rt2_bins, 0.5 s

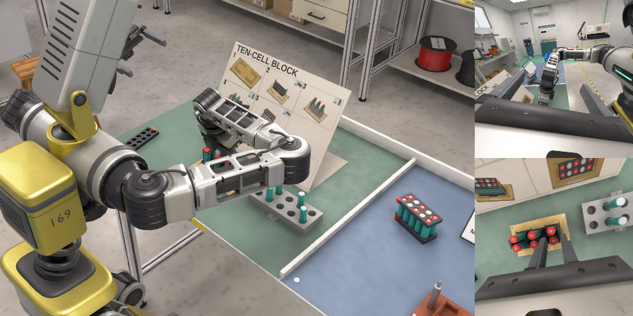R 437 -62 100, 32 -1 -95, -3 -100 0, 27. L 338 126 370, 3 -100 -7, -94 0 -33, 110. Base. Camera -387 -854 996, 58 53 -62, 68 -74 0

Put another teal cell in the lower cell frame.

0 132 55 130 128 130 128 187 128 128 128 128 128 128 0 128 128 128
